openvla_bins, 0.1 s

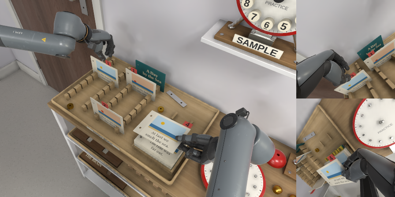R 99 126 690, -89 -19 42, 21 65 73, 0, tips 17 41 123, 24 55 124, 6 53 124, -14 43 56. L -164 -169 890, 3 59 80, -59 66 -46, 12, tips 16 -32 124, 25 -61 125, 6 -61 125, -13 -40 67. Base. Camera 727, 2 -66 -75

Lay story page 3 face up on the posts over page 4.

128 128 128 127 127 127 1 128 128 128 128 128 128 128 128 128 128 128 128 128 129 129 128 128 128 32 128 128 128 128 128 128 128 128 128 128 128 128 128 128 128
